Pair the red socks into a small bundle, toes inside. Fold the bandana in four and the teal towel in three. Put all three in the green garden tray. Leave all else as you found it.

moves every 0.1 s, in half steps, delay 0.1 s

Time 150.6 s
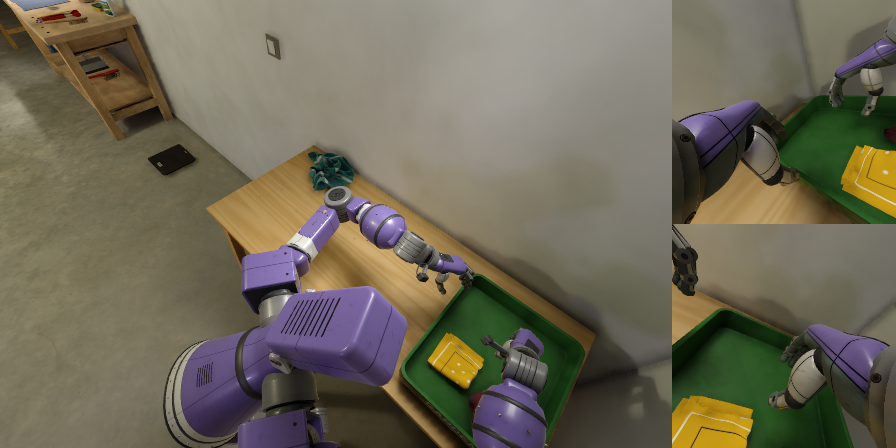C552 R625712314505599515582488556053t515513624i521581625m504581625r487581622e560679232 L594704356531592475405527482052t515486624i521420625m504419625r487420622e507688418

R518496500491526504500 L463468594492518494500e405502537
R518494500491526504500 L463466598492520494500e408500529
R518494500491526504500e504478540 L461464597494520495500e423500519
R518496500490524506500 L462466595493520496500e435504514
R520494501491524504500 L462466595493520496500
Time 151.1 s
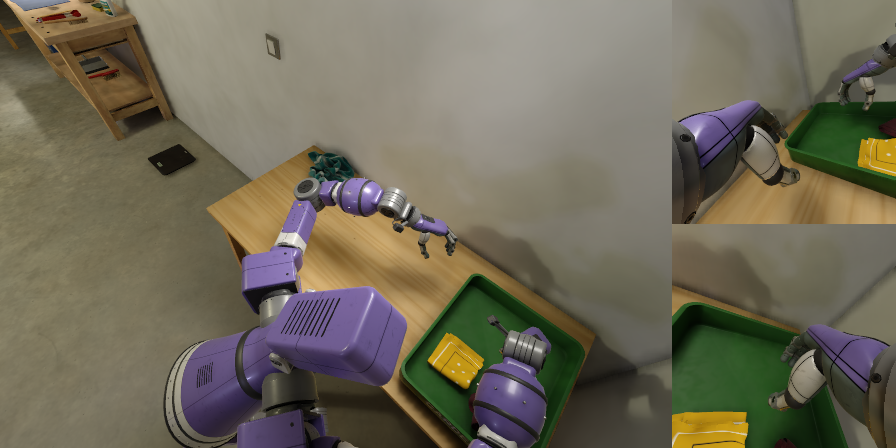C552 R630711314503600506593495536053t515512624i521581625m504581625r487582622e562674242 L584695381530588463405531496052t515487624i521420625m504419625r487420622e483689427

R517498502491524504500 L466470588493518496500
R511496501495516502500 L478480556496512495500
R504498500497506501500 L492494520
hold
hold
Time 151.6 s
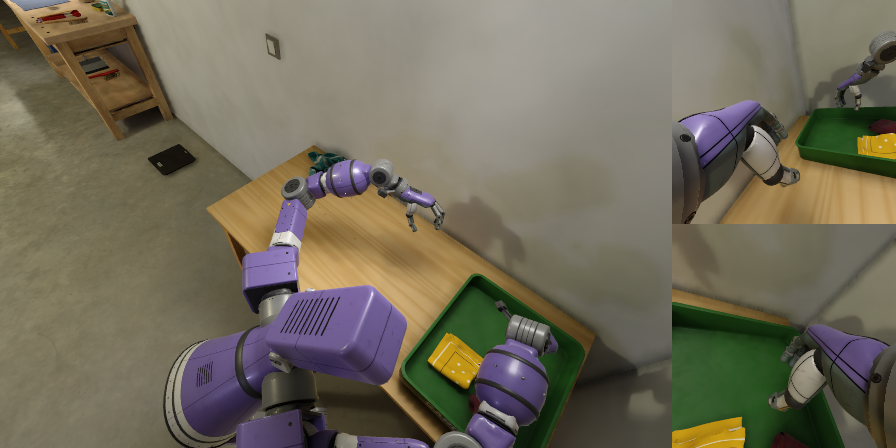C552 R633710314500600500598500521053t515512624i521581625m504581625r487582622e562671250 L577689398529585456406535506052t515487624i521420625m504419625r487420622e474689428

hold
hold
B499501501
B498504503
B496508506
